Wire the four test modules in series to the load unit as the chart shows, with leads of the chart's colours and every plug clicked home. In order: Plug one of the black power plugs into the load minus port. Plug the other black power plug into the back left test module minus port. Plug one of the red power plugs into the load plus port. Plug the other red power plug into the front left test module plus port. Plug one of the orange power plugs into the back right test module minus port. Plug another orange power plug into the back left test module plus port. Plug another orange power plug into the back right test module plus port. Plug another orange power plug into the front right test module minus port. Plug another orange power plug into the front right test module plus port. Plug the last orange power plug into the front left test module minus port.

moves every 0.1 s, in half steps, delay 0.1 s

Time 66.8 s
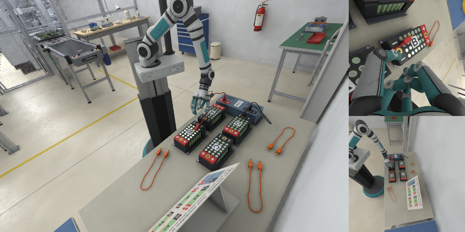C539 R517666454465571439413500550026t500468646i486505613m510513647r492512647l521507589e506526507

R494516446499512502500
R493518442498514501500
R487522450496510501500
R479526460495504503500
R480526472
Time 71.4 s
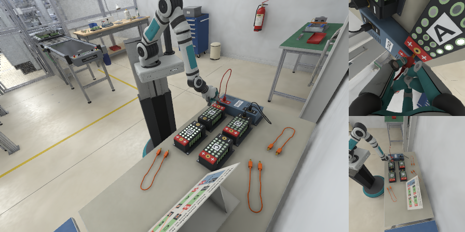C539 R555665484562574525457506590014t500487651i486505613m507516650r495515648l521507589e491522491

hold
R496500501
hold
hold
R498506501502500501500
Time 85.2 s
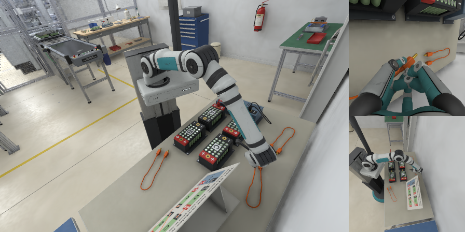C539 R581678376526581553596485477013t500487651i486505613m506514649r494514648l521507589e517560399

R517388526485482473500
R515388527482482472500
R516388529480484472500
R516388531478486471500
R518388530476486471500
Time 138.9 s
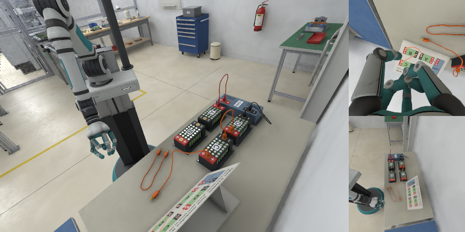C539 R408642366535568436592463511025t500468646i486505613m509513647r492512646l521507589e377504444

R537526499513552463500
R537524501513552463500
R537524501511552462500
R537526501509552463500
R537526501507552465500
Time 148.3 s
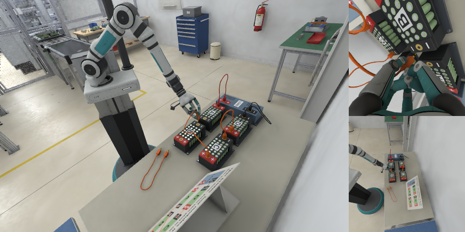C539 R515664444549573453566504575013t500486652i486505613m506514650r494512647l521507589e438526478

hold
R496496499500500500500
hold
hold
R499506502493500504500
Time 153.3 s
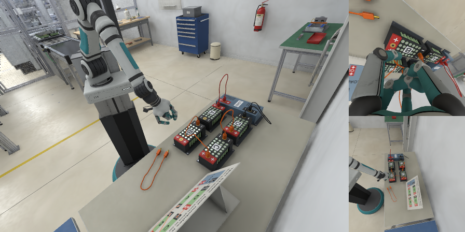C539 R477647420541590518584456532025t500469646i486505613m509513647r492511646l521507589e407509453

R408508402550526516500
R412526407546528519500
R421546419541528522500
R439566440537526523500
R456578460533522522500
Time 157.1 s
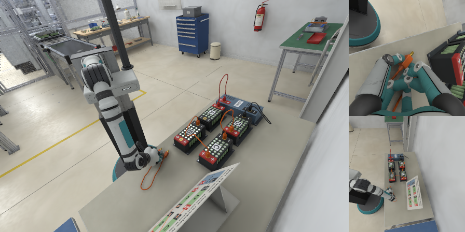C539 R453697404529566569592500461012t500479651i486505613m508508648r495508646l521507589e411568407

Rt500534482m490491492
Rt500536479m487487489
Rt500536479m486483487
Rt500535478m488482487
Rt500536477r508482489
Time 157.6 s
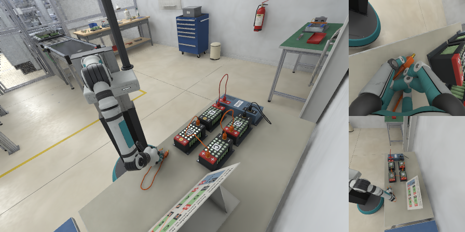C539 R453697404529566569592500461013t500485651i486505613m506513649r494512648l521507589e411568407

hold
hold
R502466506498494494500
R505428511497488490500
R510396516496482486500
R516380521496478485500
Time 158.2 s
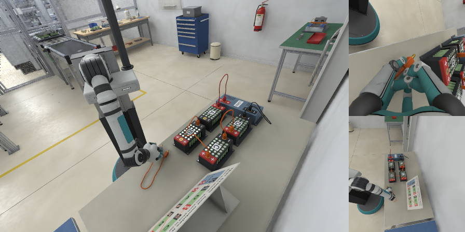C539 R454687405528566570594496467013t500487651i486505613m505515649r494514648l521507589e411562409

R521370525495478481500
R524368527492478479500
R524368527492478479500
R524370529491478480500
R522372529488480478500
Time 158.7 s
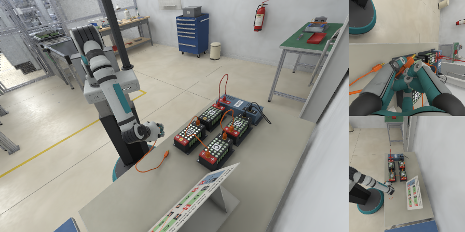C539 R460653412525566570596477487013t500487651i486505613m505515649r494514648l521507589e410535421

R522372529488480478500
R520372530488482476500
R520374528485482475500
R516374529483482474500
R514376531481484474500
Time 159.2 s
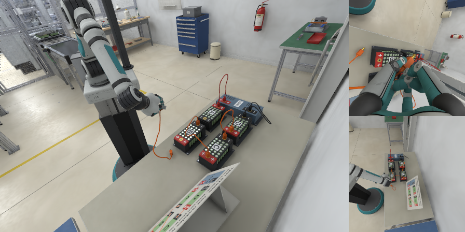C539 R467619419528570565590456509013t500487651i486505613m505515649r494514648l521507589e402513441

R510376529478486473500
R504374522476486471500
R495376505472488470500
R489386482465492470500
R482414441459498471500
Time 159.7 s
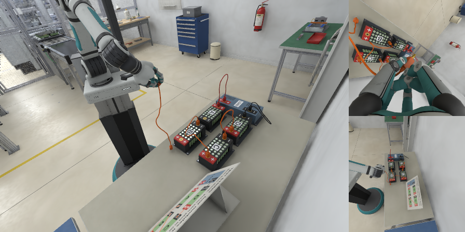C539 R469587423540576551573440532013t500487651i486505613m505515649r494514648l521507589e387499463

R477444403452504473500
R474478387449508478500
R474502391446508485500
R477518396444508492500
R477522398443506496500
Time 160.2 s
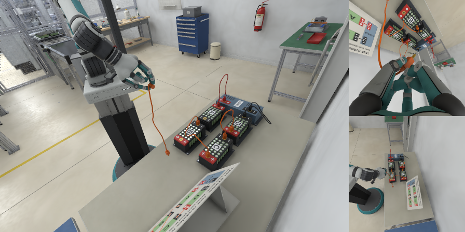C539 R464578396556582513564447556013t500487651i486505613m505515649r493514648l521507589e378496471

R474526393444508500500
R474530385447510502500
R473534375448512505500
R472542369451514509500
R474560379458514513500
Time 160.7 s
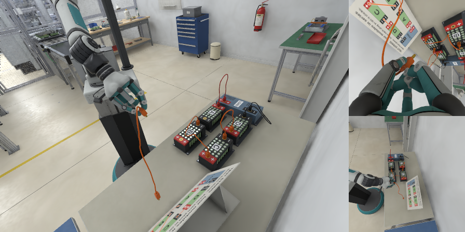C539 R458586364554578469569480570013t500487651i486505613m505515649r493514648l521507589e379497467

R478582400467514515500
R495604456479512514500
R510616514488510511500
R521618557493506512500
R526614576495502512500
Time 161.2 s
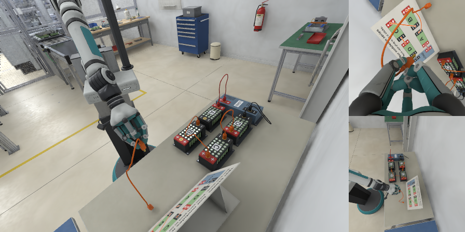C539 R457611350541575449576503565013t500487651i486505613m505515649r493514648l521507589e388502453

R531602581494498510500
R532592583494498510500
R536582590494496508500
R542574598495496503500
R549562607498496499500
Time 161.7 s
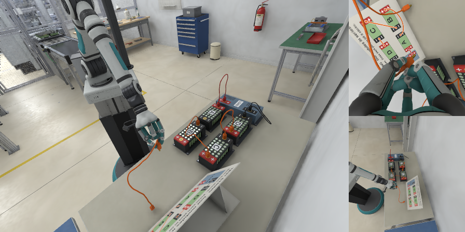C539 R466637372535576445574513566013t500487651i486505613m505515649r493514648l521507589e400507451

R550554611499496496500
R548552613500496494500
R548554612502498491500
R546556604504498491500
R541558595504498493500
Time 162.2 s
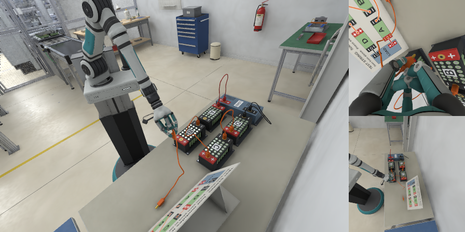C539 R480652402540574446573510567013t500487651i486505613m505515649r493514648l521507589e416513456

R531556572505500495500
R519552549
R507534525
hold
hold
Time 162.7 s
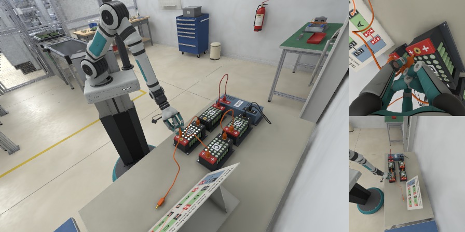C539 R487665416542574448574506567013t500487651i486505613m505515649r493514648l521507589e430522461

hold
hold
R498500501
R500508500498500501500
R500516500495500503500
R499516502495500503500
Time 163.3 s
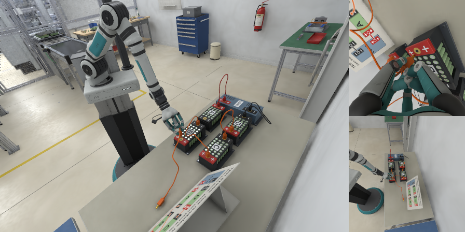C539 R487666415542574447574506568013t500487651i486505613m505515649r493514648l521507589e430523461

R497512503
R496510501
R496510499
R498514501
R499518502
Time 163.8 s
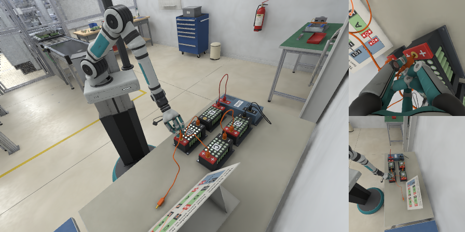C539 R487670415541574446573509567013t500487651i486505613m505515649r493514648l521507589e434526460

R497522503
R499524502
R497524503
R497526503
hold
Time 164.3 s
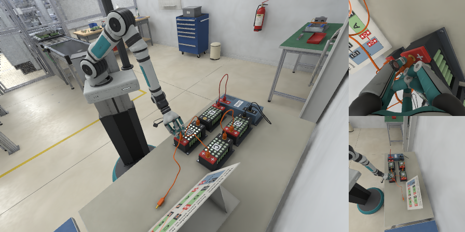C539 R487674416541573445574509567013t500487651i486505613m504515649r492513648l521507589e436530460

hold
R501508504
R503502505
R503502505
hold
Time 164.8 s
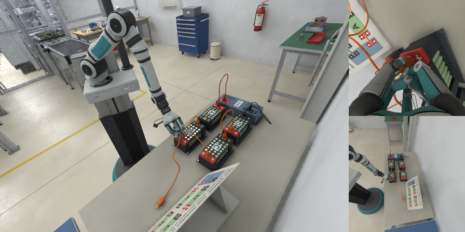C539 R487674416540573445574510567013t500486652i486505613m504514649r492513648l521507589e437530460

hold
Rt500481504m514503501r499498497
Rt500481502m518500500r497499498
Rt500480502m520499500r495501498
Rt500480500m504500498r498501499
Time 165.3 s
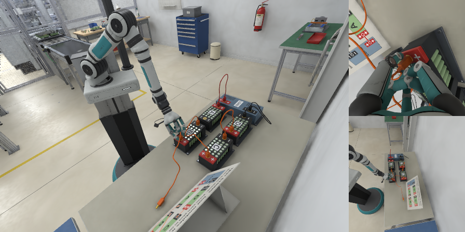C539 R488675416540573445573510567026t500471654i486505613m516513648r491511646l521507589e437530460

Rt500480499m495502498r501500500
Rt500490498m487503498r503500501
Rt500501498m489502500
Rt500510497m497499501
Rt500512496m502498501
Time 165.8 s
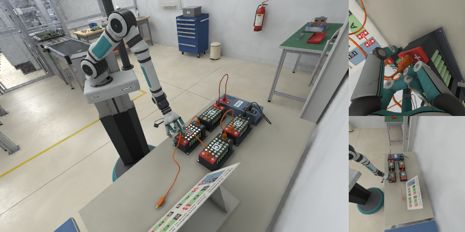C539 R488675416541574446573509567035t500455652i486505613m507515646r491512647l521507589e437530460

Rt500509496
Rt500505497
hold
R495494505t500501499
R486478524
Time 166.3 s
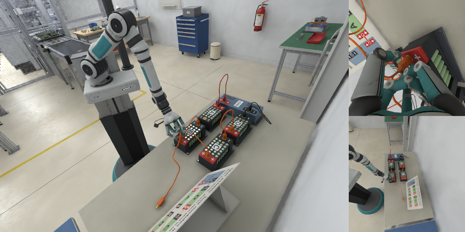C539 R488675416541574446573509567027t500467647i486505613m509513647r492512647l521507589e437530460

R474454542497504497500
R466428529499526482500t500501500
R468414502503550466500
R476420471507566457500t500501499
R483434451508574450500
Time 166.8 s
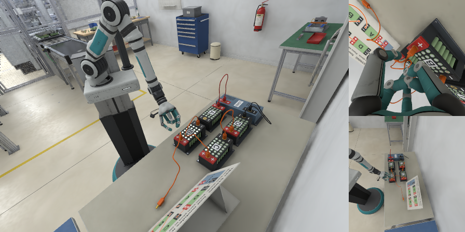C539 R481658421538567437588495547026t500468647i486505613m509513647r492512647l521507589e430520468

R488452437509576448500
R488468431509576448500
R487478427507576447500
R487484425507574447500
R488490424504572445500
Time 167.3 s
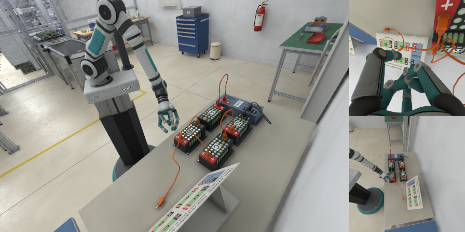C539 R478648402518559421583449480026t500468646i486505613m509513647r492512647l521507589e427518466

R488494424502572444500
R489498426501570442500
R488498424499570442500
R487502425497570441500
R487508425495568441500
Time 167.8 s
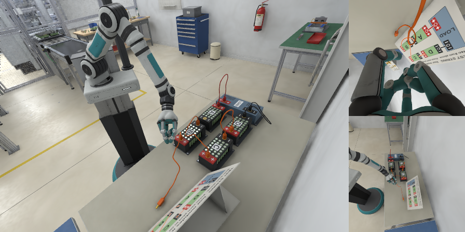C539 R475648381494557418519420443026t500468646i486505613m509513647r492512647l521507589e430524457

R485516427491568440500
R485524427489568441500
R487536433489568441500
R488546437486568440500
R488558447486568440500
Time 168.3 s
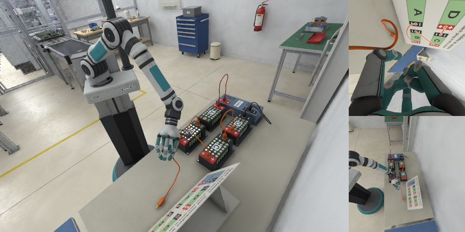C539 R471655362475559423441428464026t500468646i486505613m509513647r492512647l521507589e434535445

R488566456485568442500
R488570464485568442500
R489574472483566442500
R490572476481564445500
R491568480482562449500
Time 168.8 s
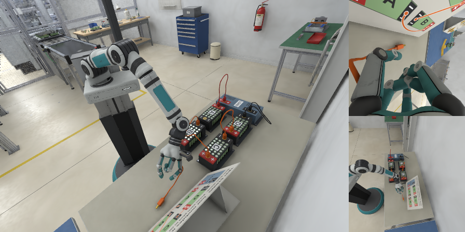C539 R468675351462566435408470523026t500468646i486505613m509513647r492512647l521507589e437555434

R492556484486552456500
R493544489489538468500
R495522495493520483500
hold
R498496501499500498500
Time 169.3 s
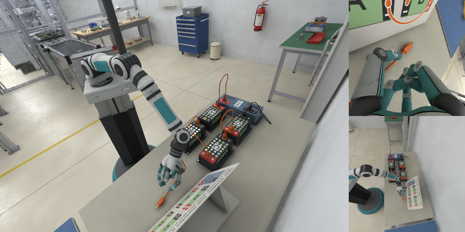C539 R467687348460571442418500557026t500468646i486505613m509513647r492512647l521507589e438568429

hold
R495500497500502500500
R484514479499506502500
R471528462497508503500
R468534459497506503500
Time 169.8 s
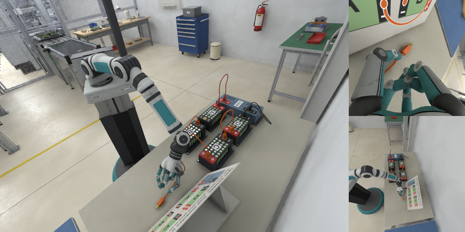C539 R465689345458570443420500559026t500468646i486505613m509513647r492512647l521507589e437570428

R472530464494502502500
R481526476494500502500
R490522486
R496516493
R499510498498498501500
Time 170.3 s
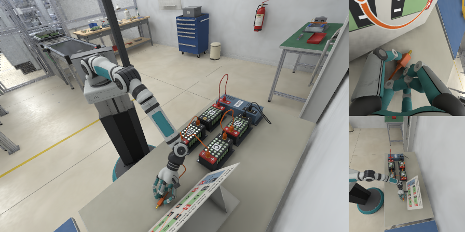C539 R460697338455568442421500561026t500468646i486505613m509513647r492512647l521507589e435582424

R500504500r499499500
R498502501500500500500
Rr495498501
Rr493497502
Rt500511500m494492499r494498502
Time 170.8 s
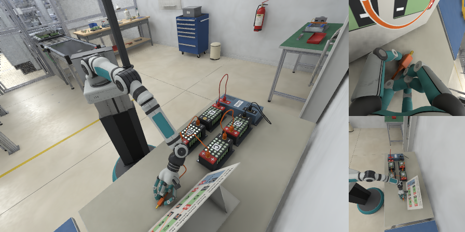C539 R461697337455567441421500561025t500468646i486505613m509513647r494512646l521507589e435584424

Rt500515504r501493500
Rt500516502r508483490
Rt500520497
Rt500528489m494494496
Rt500536480m492492494
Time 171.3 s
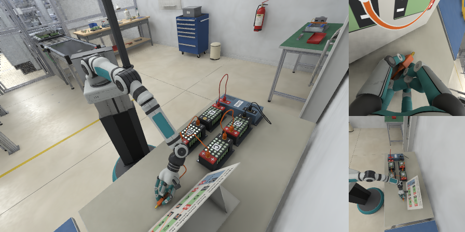C539 R461697337455567441420500561011t500480652i486505613m507509648r495508646l521507589e435584424

Rt500536479m489488490
Rt500536479m488484488
Rt500536478
Rt500536477m489482488
hold
